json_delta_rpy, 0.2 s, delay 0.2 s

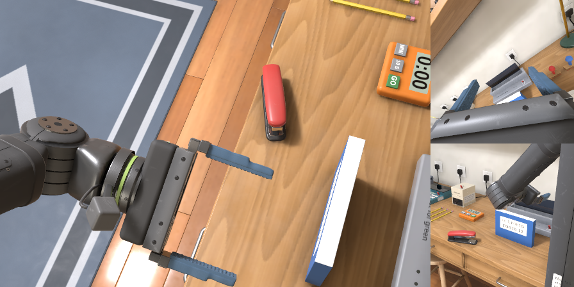R 295 287 337, 99 1 -15, -5 -91 -40, 110. Camera 350 126 888, -19 40 -90, 94 33 -5

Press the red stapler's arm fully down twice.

{"arm": {"position": {"x": -3.7, "y": 33.9, "z": -5.8}, "rotation": {"roll": 0.2, "pitch": 5.0, "yaw": 3.6}, "grip": 0.50}}
